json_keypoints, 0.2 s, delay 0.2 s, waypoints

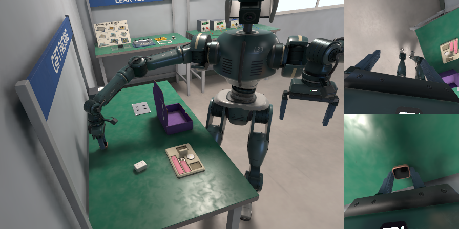R 484 -588 35, -1 -1 -100, 86 52 -1, 43. L 456 229 318, 0 0 -100, 0 -100 0, 110. Base. Camera 1142 86 718, -78 -34 -53, -37 93 -6
{"right": {"points": [485.0, -587.1, 155.4, 456.7, -604.3, 35.8, 511.0, -571.7, 35.0]}, "left": {"points": [455.8, 229.2, 438.4, 455.8, 164.2, 318.4, 455.8, 294.2, 318.4]}, "base": [0.0, 0.0, 0.000]}

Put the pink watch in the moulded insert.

{"right": {"points": [484.7, -482.0, 174.5, 454.3, -489.7, 54.7, 513.4, -475.8, 54.2]}, "left": {"points": [455.8, 229.4, 438.4, 455.8, 164.4, 318.4, 455.8, 294.4, 318.4]}, "base": [-0.2, 0.1, 0.000]}
